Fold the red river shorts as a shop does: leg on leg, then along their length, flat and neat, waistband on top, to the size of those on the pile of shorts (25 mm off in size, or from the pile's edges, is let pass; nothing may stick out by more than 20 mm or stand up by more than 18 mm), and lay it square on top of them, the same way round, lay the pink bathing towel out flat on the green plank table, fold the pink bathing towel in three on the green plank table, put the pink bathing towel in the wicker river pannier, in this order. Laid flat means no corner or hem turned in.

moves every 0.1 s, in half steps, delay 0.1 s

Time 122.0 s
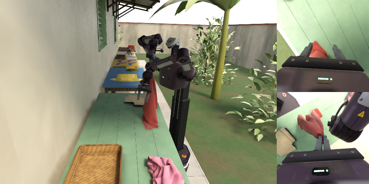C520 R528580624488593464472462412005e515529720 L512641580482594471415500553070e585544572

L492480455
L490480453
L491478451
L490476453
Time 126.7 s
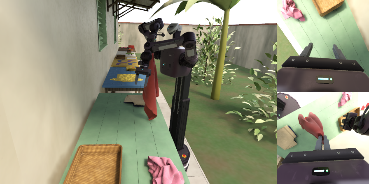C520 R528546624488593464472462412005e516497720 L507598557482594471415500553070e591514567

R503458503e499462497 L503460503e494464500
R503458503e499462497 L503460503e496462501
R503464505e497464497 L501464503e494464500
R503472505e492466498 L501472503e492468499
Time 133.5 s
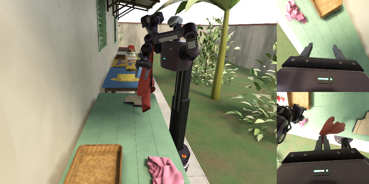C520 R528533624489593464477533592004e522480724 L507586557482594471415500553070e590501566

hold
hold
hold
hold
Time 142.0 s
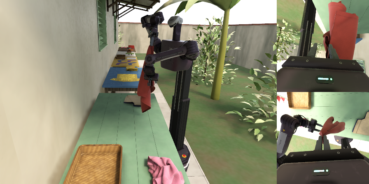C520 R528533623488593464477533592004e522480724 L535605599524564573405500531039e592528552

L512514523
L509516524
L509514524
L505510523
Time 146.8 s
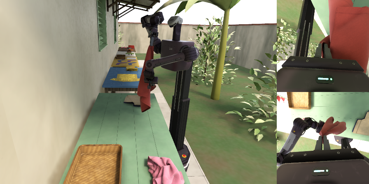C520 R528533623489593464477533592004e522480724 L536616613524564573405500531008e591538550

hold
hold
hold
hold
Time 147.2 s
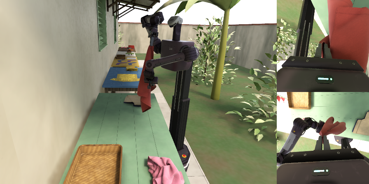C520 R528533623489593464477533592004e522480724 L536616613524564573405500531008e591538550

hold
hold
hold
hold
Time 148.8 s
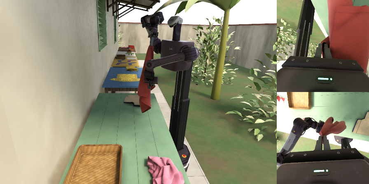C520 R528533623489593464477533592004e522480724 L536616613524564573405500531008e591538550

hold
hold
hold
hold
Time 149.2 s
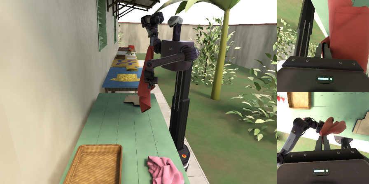C520 R528533623489593464477533592004e522480724 L536616613524564573405500531008e591538550

hold
hold
hold
hold
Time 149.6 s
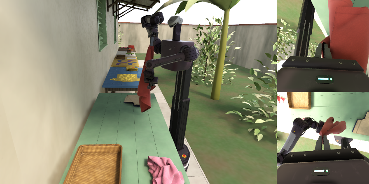C520 R528533623489593464477533592004e522480724 L536616613524564573405500531008e591538550

hold
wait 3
L503500505500500500495
L501500504
hold
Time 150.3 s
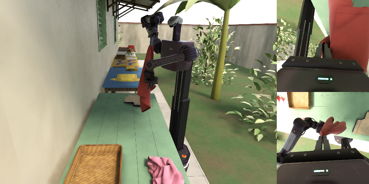C520 R528533623489593464477533592004e522480724 L536616613524564573405500531008e591538550

hold
hold
hold
hold
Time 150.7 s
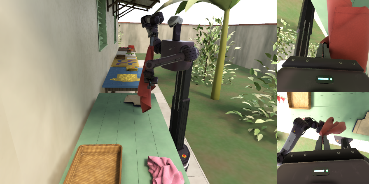C520 R528533623489593464477533592004e522480724 L536616613524564573405500531002e591538550

hold
hold
hold
hold
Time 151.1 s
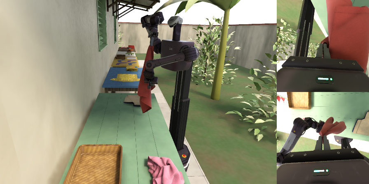C520 R528533623489593464477533592004e522480724 L536616613524564573405500531002e591538550

hold
hold
hold
hold
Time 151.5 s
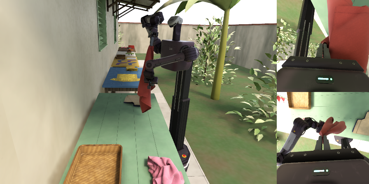C520 R528533623489593464477533592004e522480724 L536616613524564573405500531002e591538550

hold
hold
hold
hold
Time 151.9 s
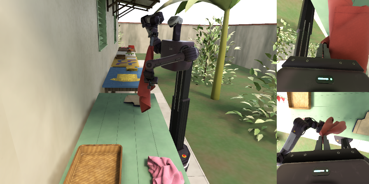C520 R528533623489593464477533592004e522480724 L536616613524564573405500531002e591538550

hold
hold
hold
hold
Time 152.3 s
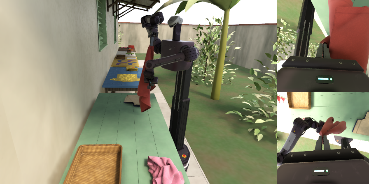C520 R528533624489593464477533592004e522480724 L536616613524564573405500531002e591538550

hold
hold
hold
hold
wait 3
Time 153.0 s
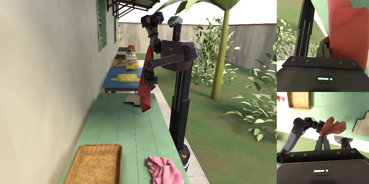C520 R528533624489593464477533592004e522480724 L536616613524564573405500531002e591538550

hold
hold
hold
hold
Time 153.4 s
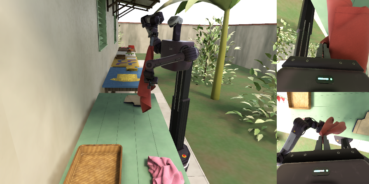C520 R528533623489593464477533592004e522480724 L536616613524564573405500531002e591538550

hold
hold
hold
hold
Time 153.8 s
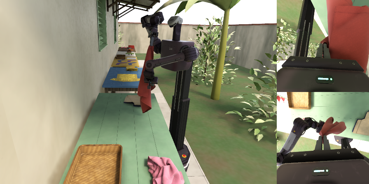C520 R528533623489593464477533592004e522480724 L536616613524564573405500531002e591538550

hold
hold
hold
hold
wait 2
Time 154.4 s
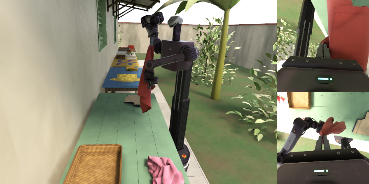C520 R528533623489593464477533592004e522480724 L536616613524564573405500531002e591538550

hold
hold
hold
hold
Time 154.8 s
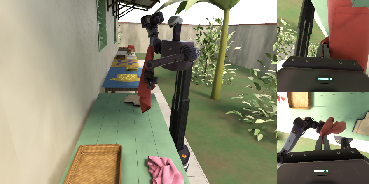C520 R528533623489593464477533592004e522480724 L536616613524564573405500531002e591538550

hold
hold
hold
hold
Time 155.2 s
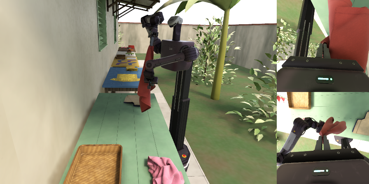C520 R528533623489593464477533592004e522480724 L536616613524564573405500531002e591538550

L501498504
hold
hold
hold
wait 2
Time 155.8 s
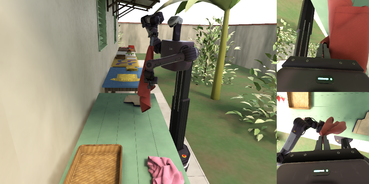C520 R528533624489593464477533592004e522480724 L536616613524564573405500531002e590538551

hold
hold
hold
hold
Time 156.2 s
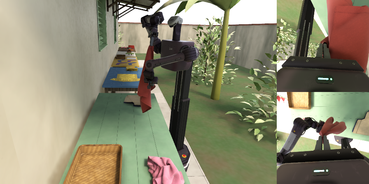C520 R528533623489593464477533592004e522480724 L536616613524564573405500531002e590538551

hold
hold
hold
hold
hold
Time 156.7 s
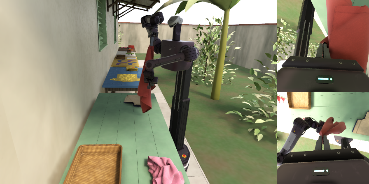C520 R528533623489593464477533592004e522480724 L536616613524564573405500531002e590538551

hold
hold
hold
hold
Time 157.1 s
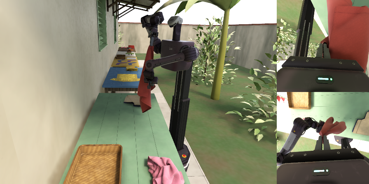C520 R528533623489593464477533592004e522480724 L536616613524564573405500531002e590538551

hold
hold
hold
hold
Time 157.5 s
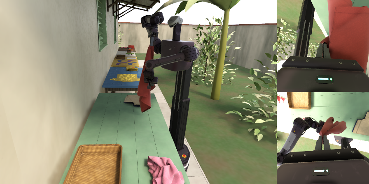C520 R528533624489593464477533592004e522480724 L536616613524564573405500531002e590538551

hold
hold
hold
L499498496497500501500
L497496489495500503500
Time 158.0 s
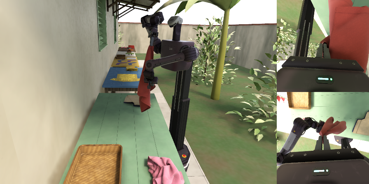C520 R528533624489593464477533592004e522480724 L536616613524564573405500531002e590538551

L495496482493500502500
L493494477491500503500
L492492472491500503500
L491490470489500503500
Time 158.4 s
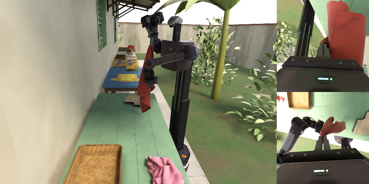C520 R528533623488593464477533592004e522480724 L535615609523568569405500531002e591535551

L491488470488500505500
L491488470488500505500
L491488470489500503500e491476508
L492486472489500503500e493472508
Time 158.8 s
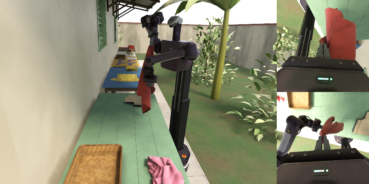C520 R528533623489593464477533592004e522480724 L532613601521575563405500531002e591531551

L492484474486500504500
L492484474486500504500
L492484474486500504500
L492482474486500504500
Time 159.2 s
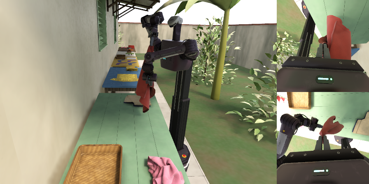C520 R528533623488593464477533592004e522480724 L530610594518581556405500531002e590526553

L492480474488500505500
L492478474488500505500
L493476477486500504500
L492474479486500504500
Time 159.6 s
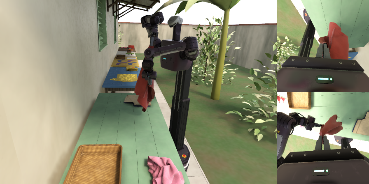C520 R528533623488593464477533592004e522480724 L528606588515586548405500530002e591521554

L492474479486500504500
L492474479486500504500
L492474480488500505500
L493476483491500503500
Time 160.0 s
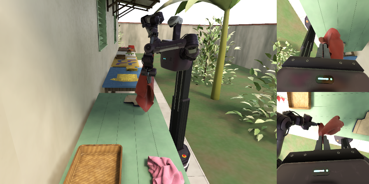C520 R528533623488593464477533592004e522480724 L526600582513591539405500530002e591517556

L495480488491500501500
L498486493493502502500
hold
hold
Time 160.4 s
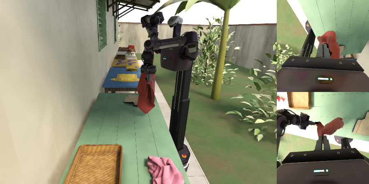C520 R528533623488593464477533592004e522480724 L524596578511594533405500531002e591514557

hold
hold
hold
L501498504
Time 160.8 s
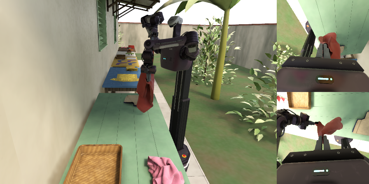C520 R528533623488593464477533592004e522480724 L524596578511594532405500531002e591514557

hold
hold
hold
hold
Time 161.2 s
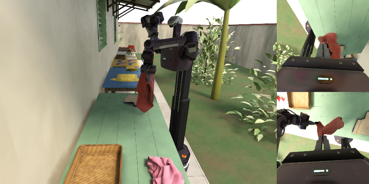C520 R528533623488593464477533592004e522480724 L524596578511594532405500531002e591514557

hold
hold
hold
hold
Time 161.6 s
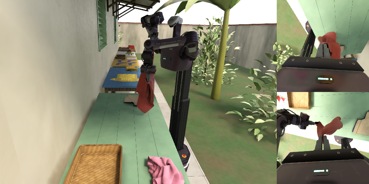C520 R528533623488593464477533592004e522480724 L524596578511594532405500531002e591514557

hold
hold
hold
hold
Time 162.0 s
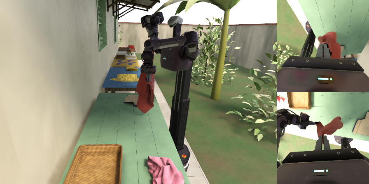C520 R528533623488593464477533592004e522480724 L524596578511594532405500531002e591514557

hold
hold
hold
hold
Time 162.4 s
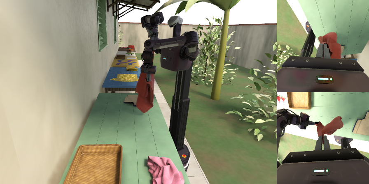C520 R528533623488593464477533592004e522480724 L524596578511594532405500531002e591514557

hold
hold
hold
hold
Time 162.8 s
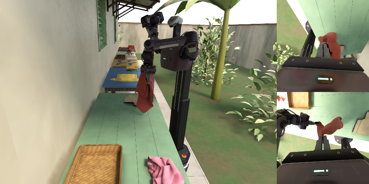C520 R528533623488593464477533592004e522480724 L524596578511594532405500531002e591514557

hold
hold
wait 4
R501500503498504499500 L501498503
R501502503499510497500 L500498500497498501500
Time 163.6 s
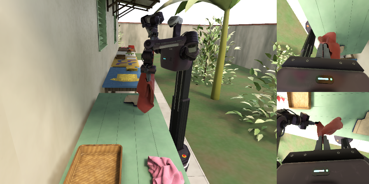C520 R528533623488593464477533592004e522480724 L524596578511594532405500531002e591514557

R503504505498518493500 L499496496493498502500
R503506505497524491500 L500496494493500502500
R501510504495530490500 L498496493492500504500
R501512504495532488500 L496494492491500503500
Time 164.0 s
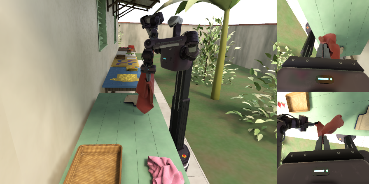C520 R528535623488593464491535593004e520481723 L524596577510595529405500530002e592513558

R503510503495532488500 L496494492491500503500
R503510503495534488500 L497496491491500503500
R501512504496534486500 L497496491491500503500
R501512504495532488500 L497494491491500503500
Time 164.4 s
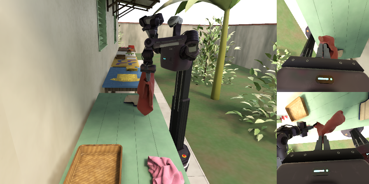C520 R528538623488593464519537591004e517482722 L523595574507597523405500530002e592512558

R503512505495532488500 L496494492491500501500
R503510503494534487500 L496494492491500501500
R501510504494534487500 L496492492491500503500
R501512504496532486500 L497492491491500503500
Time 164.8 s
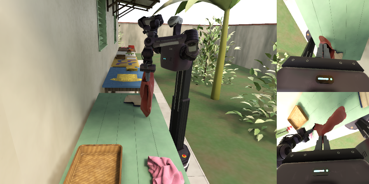C520 R528541623488593464545537581004e514484721 L521594572505599516405500530002e592510559

R503512503495532488500 L497494491491500503500
R503514503495532488500 L497494491491500503500
R503512503495532488500 L495494490491500503500
R501512503495534488500 L494494492492500504500
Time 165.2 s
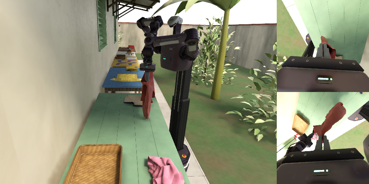C520 R528544623488593464567534566004e511486720 L520593569503600509405500530002e592509560

R501514504496534486500 L494492492491500503500
R503514505496532486500 L496492492491500503500e492488510
R501512504495532488500 L496492492491500503500
R501512504495532488500 L494492492491500503500
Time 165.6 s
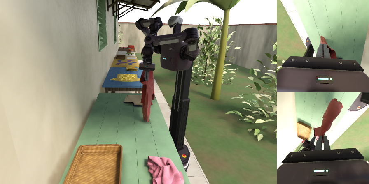C520 R528548623489593464585528545004e509488718 L519592566501600502405500530002e592507561

R503514503495534488500 L495490490491500503500
R503514503495534488500 L493490489491500503500
R503514503495532488500e493506496 L493490489491500503500
R501514503495532488500e501500503 L495490490491500503500
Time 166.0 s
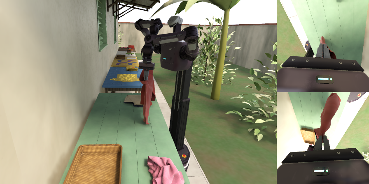C520 R528551623488593464596520520004e506490717 L517590564498600495405500530002e592506562

R501514504496532486500e505496504 L495490490491500503500
R503514505496532486500e497502501 L494490492491500503500
R503514505495534488500e491508495 L492490491491500503500
R503516503495534488500e490510492 L492490491491500503500
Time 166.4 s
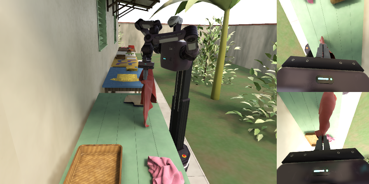C520 R528555623489593464599510495004e507490718 L515589561496599488405500530002e591505563

R501516503495532488500 L493490489491500503500
R501514503495532488500 L493490489491500503500
R501514503495534488500 L494490492491500503500
R503514505495534488500 L494490494491500503500
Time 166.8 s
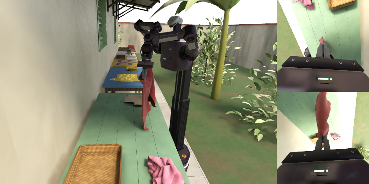C520 R528559623488593464595500470004e505492716 L513587558494598481405500530002e590503564

R503514505495532488500 L494490494491500503500
R503514503496532486500 L494490492491500503500
R503514503496534486500 L494490494491500503500
R501514503497534489500 L494490494491500503500
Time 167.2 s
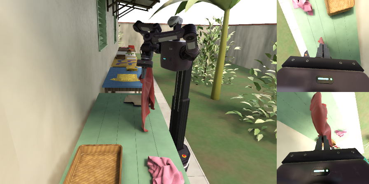C520 R528562624488593465584490446004e502495715 L511585556491596474405500530002e590502565

R501512504497532489500e497504491 L496490494491500503500
R503512505499532489500e497504491 L496492494491500503500
R503514505499534489500e495506488 L495492496491500503500
R503514505500534487500e495506488 L495490496491500501500
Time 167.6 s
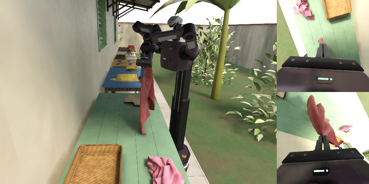C520 R528566624488593466566482427004e501496712 L509583553489594467405499530002e589501566

R501514504500534487500e501500492 L494490494491500503500
R501514504499534489500e508492496 L493492496491500503500
R503512505497534489500e506496496 L495492496491500503500
R503512505497534489500 L497490497491500503500
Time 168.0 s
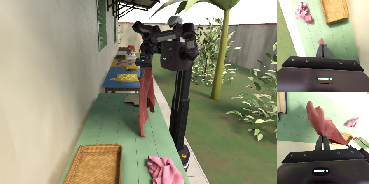C520 R528570624488594469543477412004e502495711 L508582552487591461405500530002e588500568

R503512505499534489500 L497492497491500503500
R503512505500532487500 L495492496491500503500
R503512503500532487500 L493492496491500501500
R503514505499534489500 L493492496491500501500
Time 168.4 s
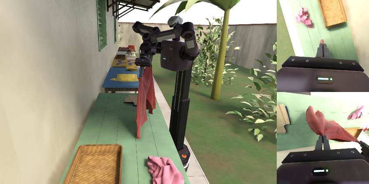C520 R528573624489595472516474405004e501497709 L506581550485588455405500530002e587500569

R503512505499534489500 L495492496491500503500
R503512505499532489500 L497490497491500503500
R503512505499532489500 L498490499492500504500
R503510503499528489500 L498492499492500504500
